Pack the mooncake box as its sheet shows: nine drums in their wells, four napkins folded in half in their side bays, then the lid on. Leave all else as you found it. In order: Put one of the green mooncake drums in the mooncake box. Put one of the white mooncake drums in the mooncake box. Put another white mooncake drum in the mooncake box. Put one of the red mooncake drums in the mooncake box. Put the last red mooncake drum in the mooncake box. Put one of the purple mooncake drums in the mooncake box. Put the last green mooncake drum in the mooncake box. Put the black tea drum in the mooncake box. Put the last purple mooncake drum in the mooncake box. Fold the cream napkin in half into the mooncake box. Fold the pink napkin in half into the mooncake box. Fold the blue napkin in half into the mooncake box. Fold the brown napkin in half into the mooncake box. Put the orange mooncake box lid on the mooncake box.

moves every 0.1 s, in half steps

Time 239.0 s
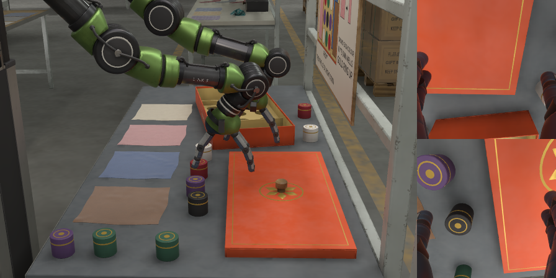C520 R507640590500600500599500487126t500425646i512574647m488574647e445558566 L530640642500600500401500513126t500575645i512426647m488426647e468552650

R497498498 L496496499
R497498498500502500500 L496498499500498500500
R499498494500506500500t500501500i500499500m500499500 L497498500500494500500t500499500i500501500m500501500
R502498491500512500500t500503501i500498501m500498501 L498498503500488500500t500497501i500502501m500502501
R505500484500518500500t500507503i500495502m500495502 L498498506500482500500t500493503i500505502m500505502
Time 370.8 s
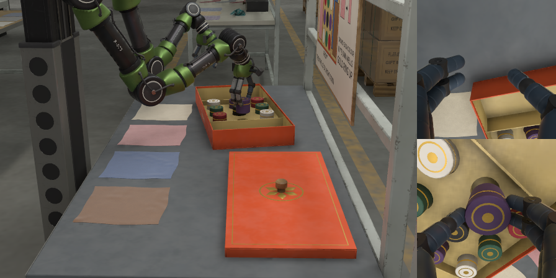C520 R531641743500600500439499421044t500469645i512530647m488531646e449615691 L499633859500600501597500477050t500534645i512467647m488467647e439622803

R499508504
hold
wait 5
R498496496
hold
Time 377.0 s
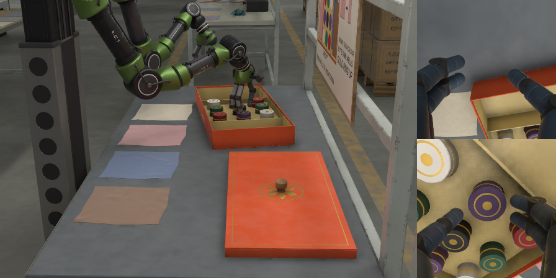C520 R532646744500600500438500421054t500464645i512535646m488535646e446609690 L499633859500600500597500477050t500534645i512467647m488467647e437616800

R497450498e502450501 Le489456484
R497448498e502448501 Le489454484
R497444498e502446501 Le489452484
R498442499e502444501 Le489450484
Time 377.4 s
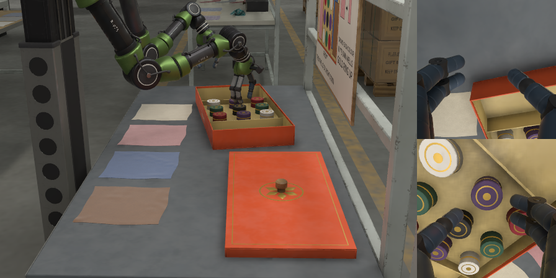C520 R531637744500600500438500421054t500464645i512535646m488535646e446601690 L499633859500600500597500477050t500534645i512467647m488467647e435609797

R498440499e503442502 Le491448485
R498438499e503442502 Le490448487
R498438499e503442502 Le491448488
R498436499e503442502 Le493448490
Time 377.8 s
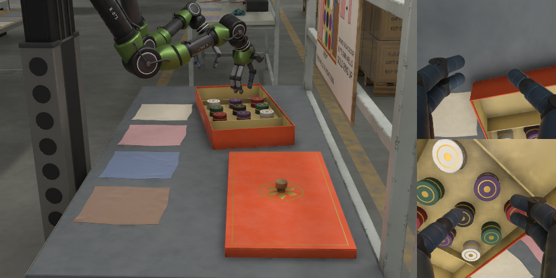C520 R532628744500600500438500421054t500464645i512535646m488535646e446592690 L499633859500600500597500477050t500534645i512467647m488467647e433600795

R498436499e503442502 Le493446490
R497438498e502442501 Le495446491
R497440498e502442501 Le493446492
R497442498e502442501 Le495446494
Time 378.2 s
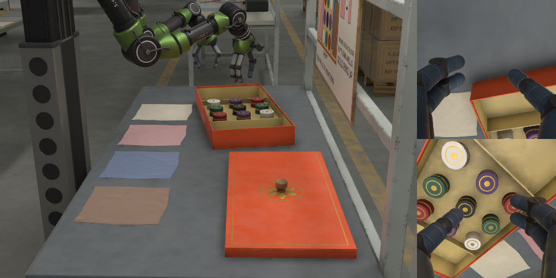C520 R532618744500600500438500421054t500464645i512535646m488535646e446583690 L499633859500600500597500477050t500534645i512467647m488467647e432592793

R498444499e502442501 Le496446495
R498446499e502442501 Le498444496
R498448499e502442501 Le498444496
R497450498e500444500 Le498444499
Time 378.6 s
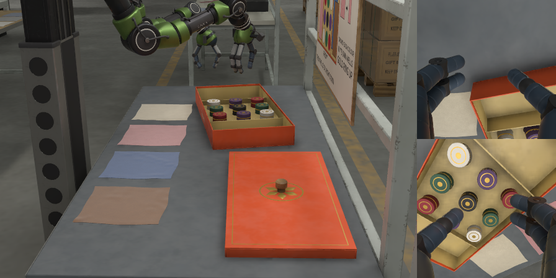C520 R532609744500600500438500421054t500464645i512535646m488535646e446574690 L499633859500600500597500478050t500534645i512467647m488467647e431583793

R497454498e500446500 Le500446500
R497458498e500452500 L497496498e500452500
R497464498e502460501 Le502460501
R497468498e502468501 Le502468501
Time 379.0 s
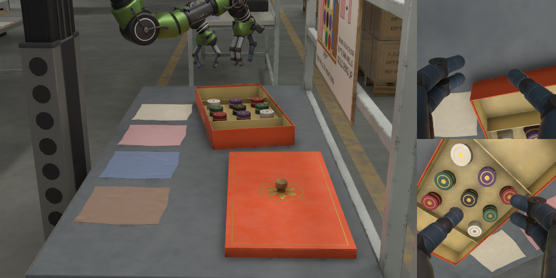C520 R532603744500600500438500421054t500464645i512535646m488535646e446566690 L499633859500600500597500478050t500534645i512467647m488467647e431575792

R498472499e502474501 Le502474501
R498478499e502478501
R498482499e502484501
hold
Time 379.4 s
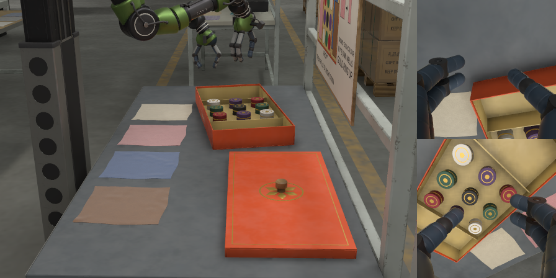C520 R532600744500600500438500421054t500464645i512535646m488535646e446562690 L499633859500600500597500478050t500534645i512467647m488467647e431571792

hold
hold
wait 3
L498496496 B500501500
L498496493 B500503500
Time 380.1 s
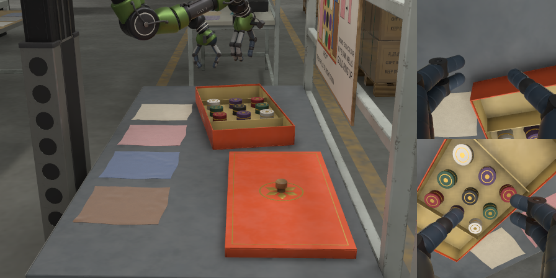C520 R532600744500600500438500421054t500464645i512535646m488535646e446562690 L499633859500600501597500478050t500534645i512467647m488467647e431571792

L497498490 B500504500
R497498500 L497498488 B499505500
L497498485 B499506500
L496498482 B500507500
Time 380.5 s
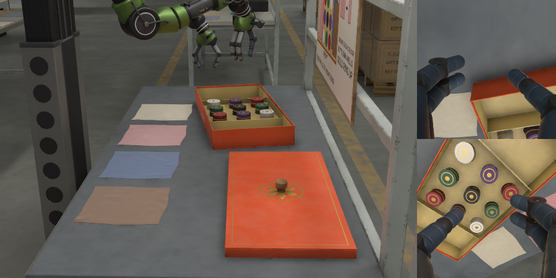C520 R532600746500600500438500421054t500464645i512535646m488535646e446562692 L499633859500600501597500478050t500534645i512467647m488467647e431571793

L496498479 B500507500
L498498476 B499508500
L498498473 B499509500
L496498472 B499510500
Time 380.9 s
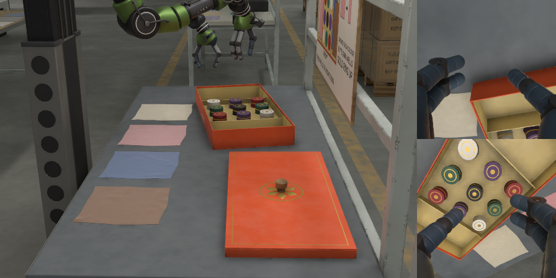C520 R532600749500600500438500421054t500464645i512535646m488535646e446562696 L499633860500600501597500478050t500534645i512467647m488467647e429571794

L495498471 B499511500
L494498468 B499512500
L496498466 B500513500
L495498464 B499514500
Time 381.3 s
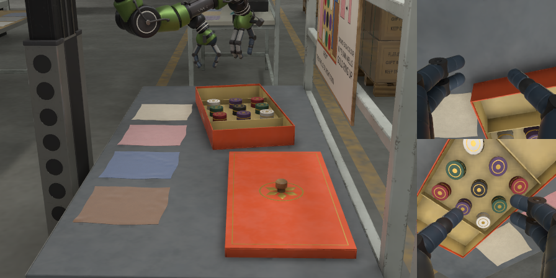C520 R532599755500600500438500421054t500464645i512535646m488535646e446562701 L499633860500600501597500478050t500534645i512467647m488467647e427572796

L496498462 B499514500
L495498461 B499514500
L495498458 B499515500
L496496456 B499516500
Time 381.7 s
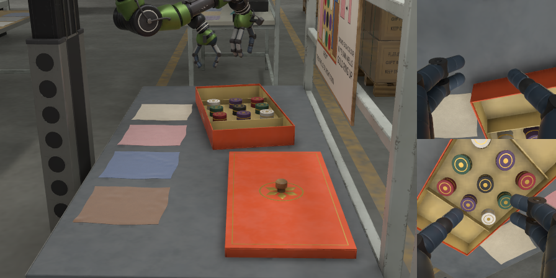C520 R533599761500600500438500421054t500464645i512535646m488535646e447562707 L499633860500600501597500478050t500534645i512467647m488467647e425572799

L494498455 B499516500
L496498456 B499516500
L494500455 B499517500
L495498454 B499517500
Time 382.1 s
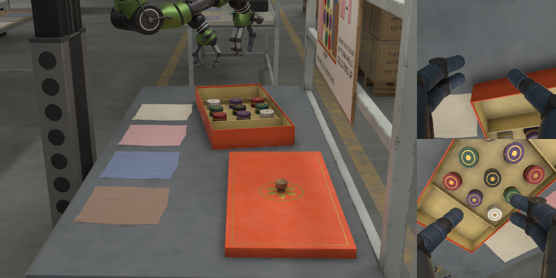C520 R533599768500600500438500421054t500464645i512535646m488535646e447562714 L499633861500600501597500478050t500534645i512467647m488467647e422572802

L494498452 B499517500
L494498452 B499517500
L494498452 B498517500
L495498454 B498517500
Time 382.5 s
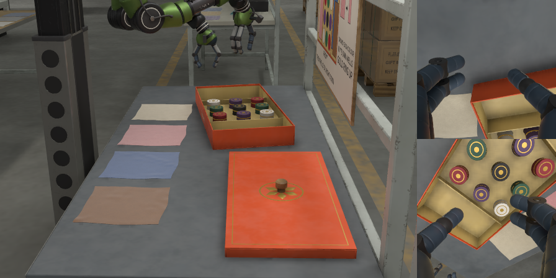C520 R534599775500600500438500421054t500464645i512535646m488535646e448562722 L499633861500600501597500478050t500534645i512467647m488467647e418572805

L495498454 B499517500
L495498454 B499517500
L498498453 B499517500
L495498454 B499516500
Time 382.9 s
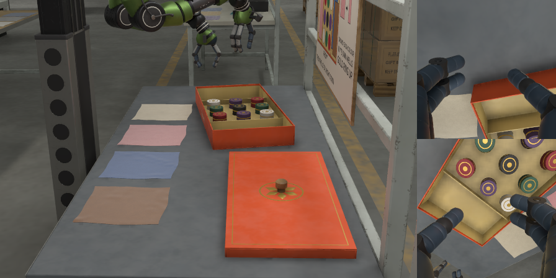C520 R534599783500600500438500421054t500464645i512535646m488535646e448562729 L499633861500600501597501478050t500534645i512467647m488467647e414571810

L494498455 B499516500
L494498455 B499516500
L493498457 B499515500
L496498459 B499514500
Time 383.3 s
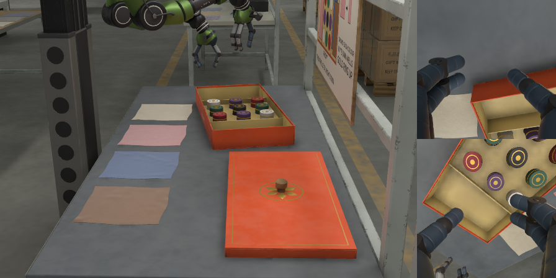C520 R535599790500600500438500421054t500464645i512535646m488535646e449562736 L499633861500600501597501478050t500534645i512467647m488467647e411571815

L496498459 B499514500
L495498461 B499514500
L495498464 B499513500
L496498466 B499512500
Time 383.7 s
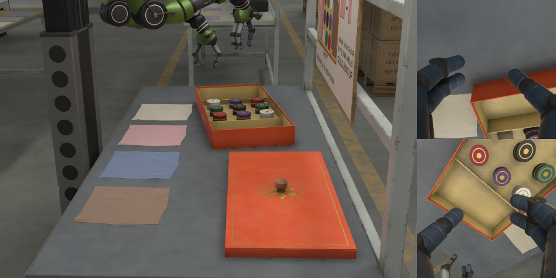C520 R535599796500600500438500421054t500464645i512535646m488535646e449562742 L499633860500600501597501478050t500534645i512467647m488467647e407570821

L496498466 B499511500
L496498469 B499511500
L495498471 B500510500
L495498474 B500509500
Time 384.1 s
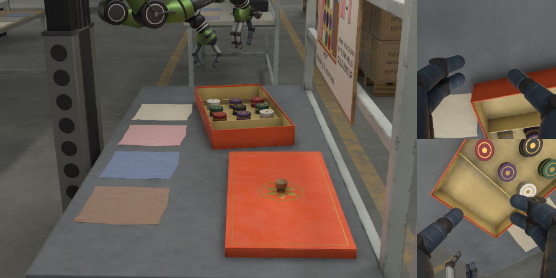C520 R535599800500600500438500421054t500464645i512535646m488535646e449562747 L499633860500600501597500478050t500534645i512467647m488467647e405569825

L498498476 B500508500
L499498479 B499507500
L497498480 B499506500
L497498485 B500505500
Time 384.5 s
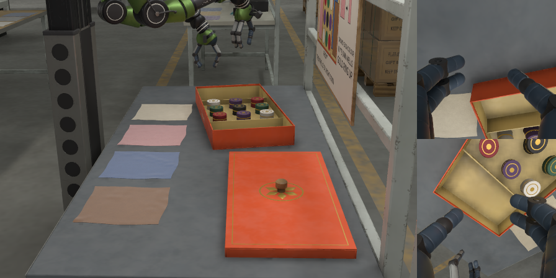C520 R535599804500600500438500421054t500464645i512535646m488535646e449562750 L499633860500600501597500478050t500534645i512467647m488467647e403569829

L495498486 B500503500
B500502500
L499498492 B500502500
L498498493
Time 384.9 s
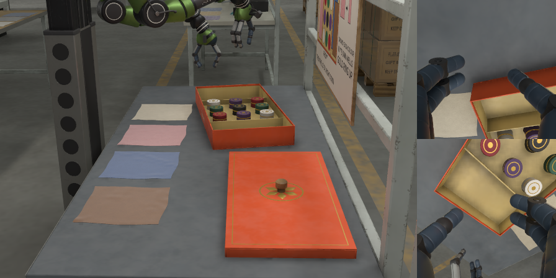C520 R536599805500600500438500421054t500464645i512535646m488535646e450562751 L499633860500600501597500478050t500534645i512467647m488467647e402569830

hold
hold
hold
R489500494 L497498498500502500500
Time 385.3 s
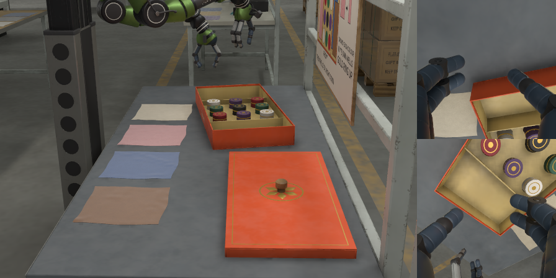C520 R536599805500600500438500421054t500464645i512535646m488535646e450562751 L499633859500600501597500478050t500534645i512467647m488467647e402569830

R480504490500498500500 L497498498500504500500
R463512482500496500500 L496498495500508500500
R446518476500494500500 L495498491500512500500t500499500i500501500m500501500
R427524467500492500500t500504500i500497500m500497500 L493500490500518500500
